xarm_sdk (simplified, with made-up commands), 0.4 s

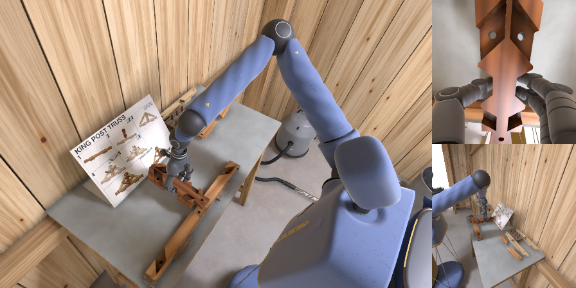R 620 104 90, -1 9 -100, 6 -99 -9, 36, tips 0 -28 176, 15 30 178, -15 30 178. Base. Camera 191 523 1024, 36 -56 -74, -78 -62 10
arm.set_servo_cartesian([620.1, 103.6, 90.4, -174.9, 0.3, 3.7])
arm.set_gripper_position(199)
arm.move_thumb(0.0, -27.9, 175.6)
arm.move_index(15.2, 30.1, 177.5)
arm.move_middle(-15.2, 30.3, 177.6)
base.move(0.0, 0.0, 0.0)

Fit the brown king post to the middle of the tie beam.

arm.set_servo_cartesian([618.4, 127.5, 80.2, -174.1, 0.2, 7.2])
arm.set_gripper_position(117)
arm.move_thumb(0.0, 1.3, 163.0)
arm.move_index(15.2, 6.8, 169.7)
arm.move_middle(-15.2, 4.6, 168.6)
base.move(0.0, 0.2, 0.0)
